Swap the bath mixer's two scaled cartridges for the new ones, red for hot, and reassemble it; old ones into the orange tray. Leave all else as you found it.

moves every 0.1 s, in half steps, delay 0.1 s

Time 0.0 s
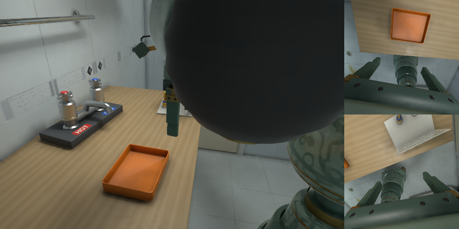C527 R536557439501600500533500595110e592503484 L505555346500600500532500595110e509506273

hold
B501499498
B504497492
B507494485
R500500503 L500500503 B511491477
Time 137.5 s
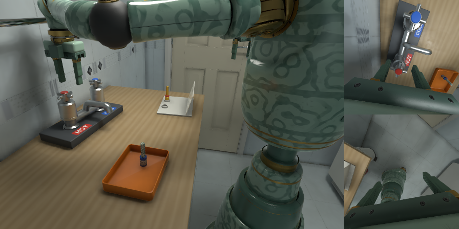C527 R588557520501600500581500558110e659503524 L416559412500600501597500474056e468510361

L495502485500460500500
L495502485500462500500
L496502483500462500500
L496504483500462500500
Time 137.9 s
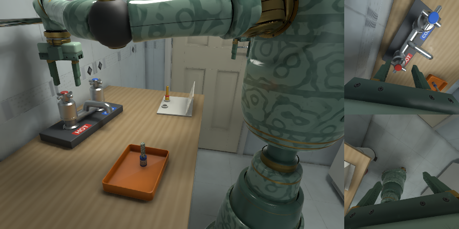C527 R588557520501600499581500558110e659503524 L415560408500600501600500507056e469510359

L495504485500462500500
L495504485500462500500
L498502487500464500500
L498502493500478500500
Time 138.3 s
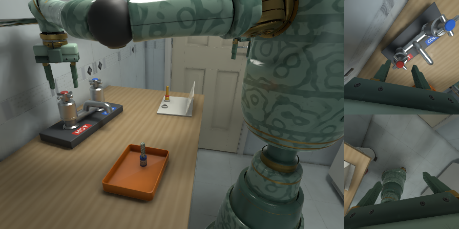C527 R588557520501600500581500558110e659503524 L414561405500600501594499534056e469509357

L500500497500492500500
hold
hold
L500500497500492500500
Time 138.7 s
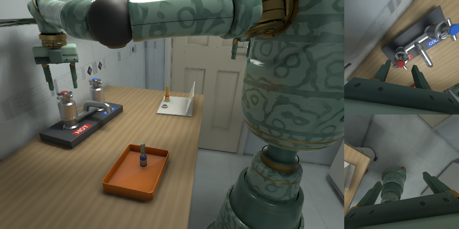C527 R588557520501600500581500558110e659503524 L414561405500600501593499537056e469509357

L498502496500484500500
L498502496500488500500
hold
hold
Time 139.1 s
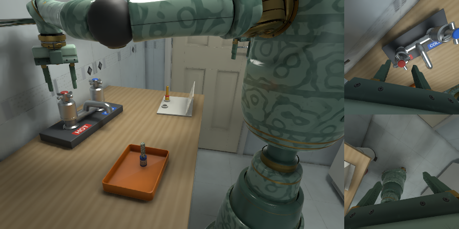C527 R588557520501600500581500558110e659503524 L414562405500600501590499544056e469509357

L501514499
L501530499500498500500
L501538499
L500540497
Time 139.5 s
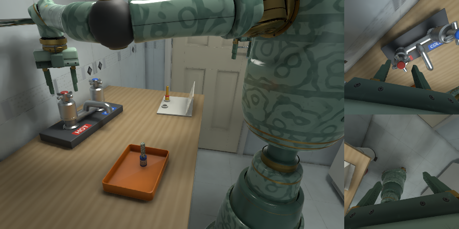C527 R589557520500600500581500558110e659503524 L414565405500600502589499545056e469510357

L496534499
L493528496
hold
hold
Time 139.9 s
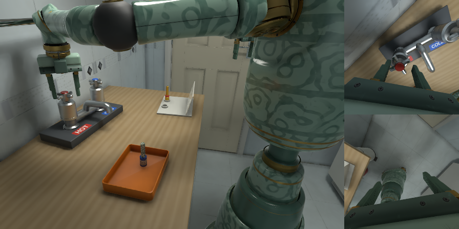C527 R590557520500600500581500558110e660503524 L415568405499600502589500545056e470512357

hold
L489516498497500497460
L489516498497500497460
L487510502500500497460
L490510502500500497466
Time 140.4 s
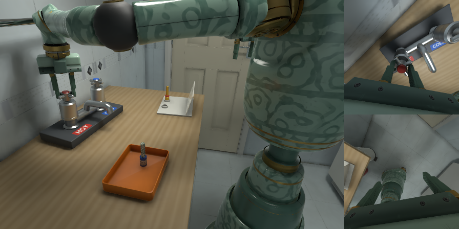C527 R590557520500600500581500558110e659503524 L415568404498600501590501544034e470512358

hold
hold
hold
R489504504 L489508504499500499500
hold
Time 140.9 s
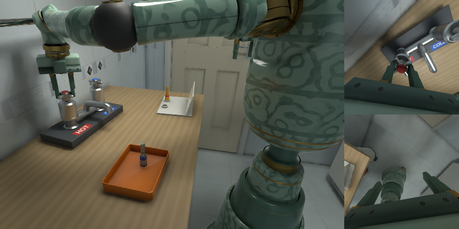C527 R589557520500600500581500558110e659503524 L414568404498600501590501544033e470512357

hold
L490508505499500499523
hold
hold
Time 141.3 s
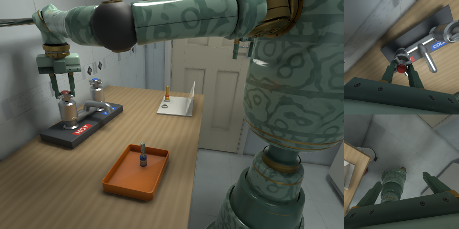C527 R589557519500600500581500558110e659503524 L414568404498600501590502544054e470512357

hold
hold
L489508509507500501500
L487508512517500502500
L486506507523500504500
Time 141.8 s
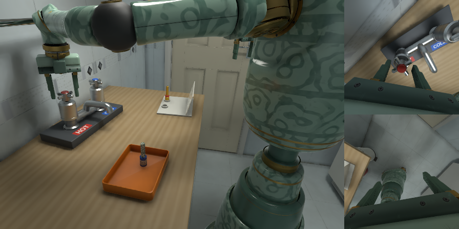C527 R589557520500600500581500558110e660503524 L414568406497600504590501543056e470511356

L484504497525498508500
L491502495519500509500
L500496500512500505500
hold
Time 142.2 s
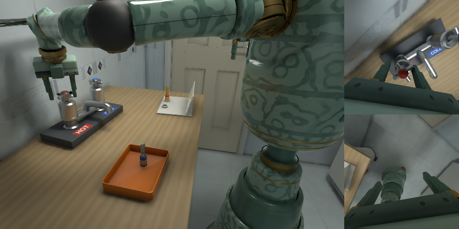C527 R587557520501600500581499558110e659503524 L411569406492598518590499544056e472510349

hold
L499502499
hold
L501500499
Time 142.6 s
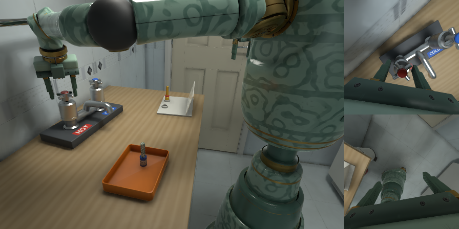C527 R588557520501600499581500558110e660503524 L412569406492598519590499544056e472510349

hold
hold
L501500499
hold
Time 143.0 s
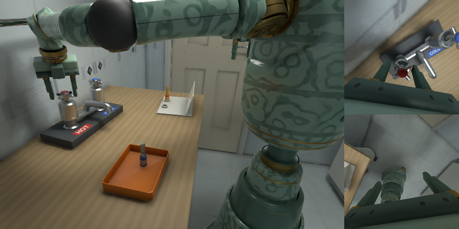C527 R588557520501600499581500558110e660503524 L412569406492598519590499544056e472510349

hold
L507502495
L512506492
L511506494
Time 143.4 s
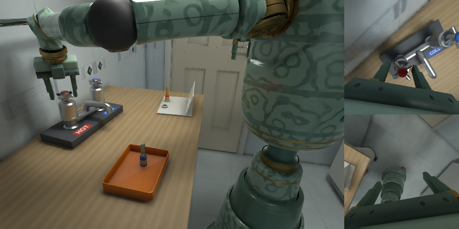C527 R588557520501600499581500558110e660503524 L412569406492598519590499544056e472509348

L505502497
hold
L501498499
L501498499500498500460
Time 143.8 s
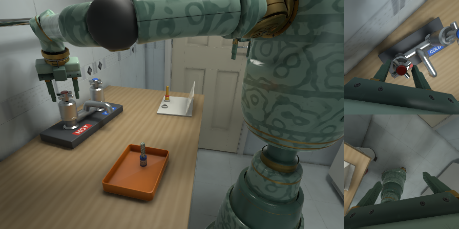C527 R588557520501600500581500558110e660503524 L414570405492598519590499544056e473509347

L501500499500498500460
L500500500500500500460
L500500500500500500490
L500500500501500501490
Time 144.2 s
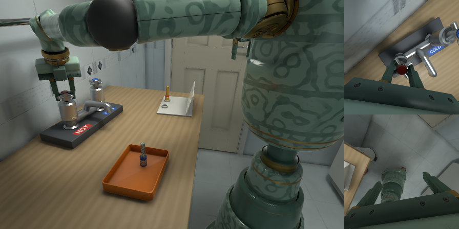C527 R588557520501600500581500558110e660503524 L414570405492598519590499544034e473509347

L500494500501500501490
L500486500
L500472500
L503464497
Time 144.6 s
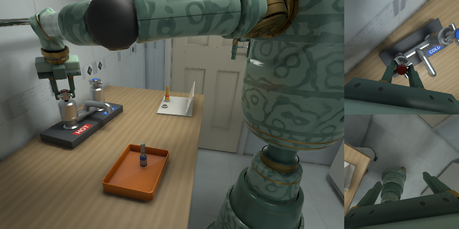C527 R588557520501600500581500558110e660503524 L414567405491598520590499544034e473508346

L519468479500494500500
L534478458500488500500
R501498499 L547502440500478500500
L552526432499472499500
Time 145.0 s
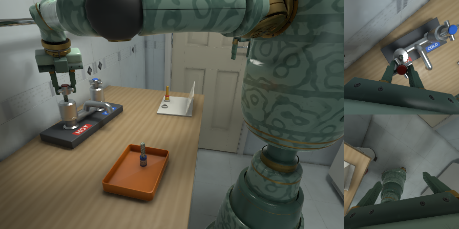C527 R588557520501600499581500558110e660503524 L420564397489598519585500552034e478501337

L555540429499470499500
L552546432501470499500
L553550434501468499500
L553554434500468500500
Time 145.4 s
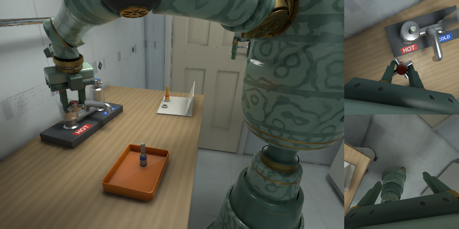C527 R588557520501600499581500558110e660503524 L429572385486598516573499568034e484494328

L551558436500470500500e527478476
L547560438500470500500
L546564442499470499500
L542566446499470499500
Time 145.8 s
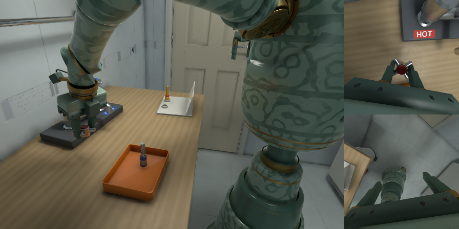C527 R588557520501600499581500558110e659503524 L440585372483598512556499583034e490488323

L534566455500476500500
L525564469500482500500
L513552485
L504538496
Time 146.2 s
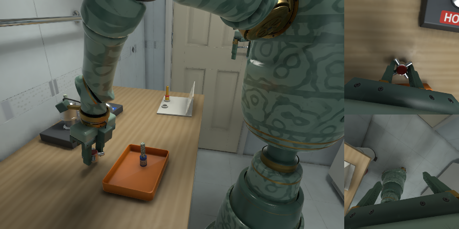C527 R588557520501600500581500558110e660503524 L446600363481598509541499591034e488490324

L500522500
L501512499
hold
L500500500
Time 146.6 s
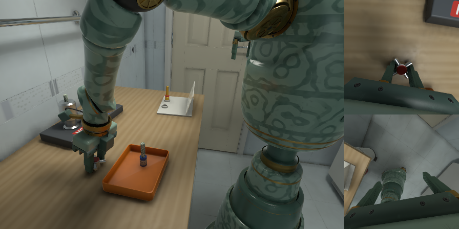C527 R588557520501600500581500558110e660503524 L446604363481598509541499591034e487492325

hold
hold
L500500500500500500522
hold
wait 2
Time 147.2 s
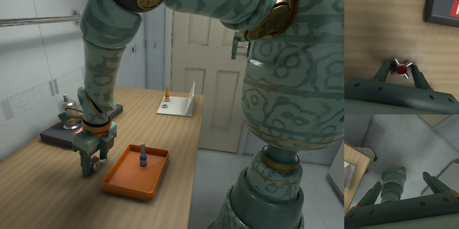C527 R588557520501600500581500558110e659503524 L446604363482598509541499591056e486492325

L500494500
L500486500
L500472500
L501458499
L496442504500500500516
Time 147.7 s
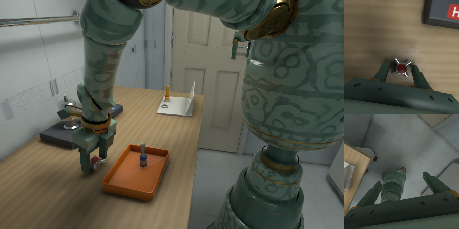C527 R588557520501600500581500558110e659503524 L446600363481598509541500591056e489489324

L491426513e524474481
L479418527
L469420542
L458430554500500497500
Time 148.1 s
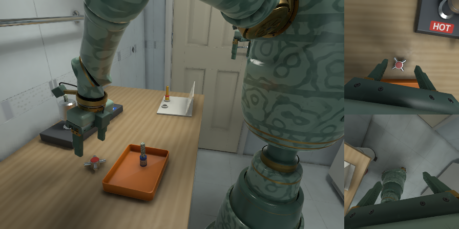C527 R588557520501600500581500558110e659503524 L444586366481598509541500591072e492485321

L449438564
L445446569498500496500
L445452571498500496500
L444460573498500496500
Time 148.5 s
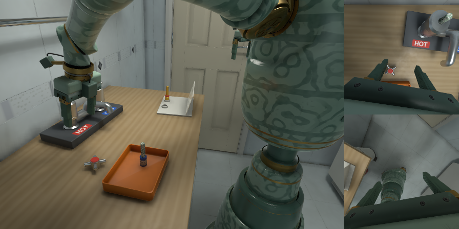C527 R588557520501600500581500558110e659503524 L433571381484598508541499591072e485490327

L439466575498500496500
L442472572497500497500
L446478567497500497500
L455486557
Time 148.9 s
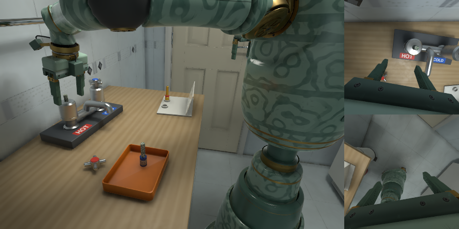C527 R588557520501600500581500558110e659503524 L420564396488599507541499591072e475505341

L467496543
L478502525
L489504512
L496504504
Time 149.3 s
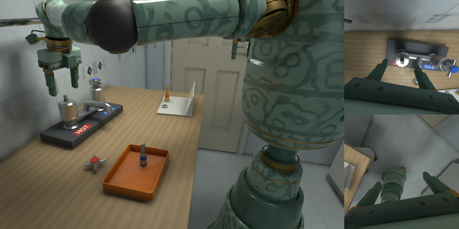C527 R588557520501600500581500558110e660503524 L414563404489599507542499591072e472510349

hold
hold
hold
hold
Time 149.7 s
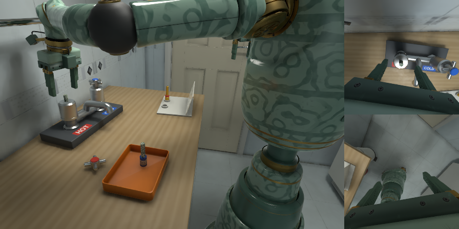C527 R588557520501600500581500558110e660503524 L414564405488599506542499591072e472511350

hold
L499498499
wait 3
L501516499
L501536499
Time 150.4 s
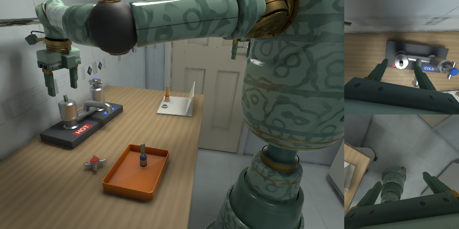C527 R588557520501600500581500558110e660503524 L413564404488599507542499591072e472511350

L500560500
L500572500
L501564499
L501544499
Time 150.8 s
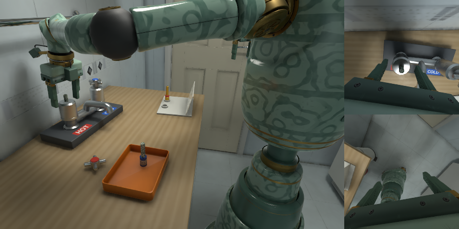C527 R588557520501600500581500558110e660503524 L413575405488599506541499591072e472514351

L501524499
L501512499
hold
hold
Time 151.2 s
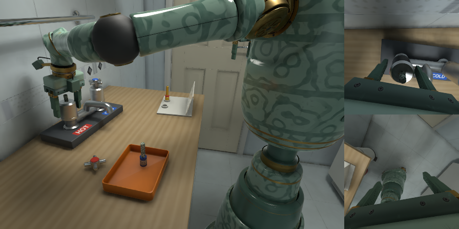C527 R588557520501600500581500558110e660503524 L414582404488599506541499591072e472517351

L500498500500500500460
L500498500500500500460
L500498500500500500460
L499498499500500500460
